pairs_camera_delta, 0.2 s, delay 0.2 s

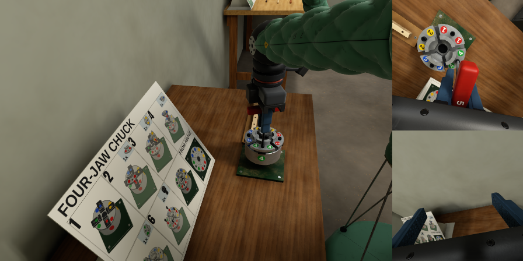R 183 -538 844, -92 38 11, 0 -28 96, 110. L 168 -14 683, 8 79 61, 11 60 -79, 15. Camera 1416, -8 -79 -61

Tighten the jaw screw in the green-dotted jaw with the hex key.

R: rotation rx=+0.1 ry=+0.0 rz=+0.1 | L: position x=+0 y=-1 z=+1 rotation rx=+4.7 ry=+43.8 rz=+33.8 grip=-14
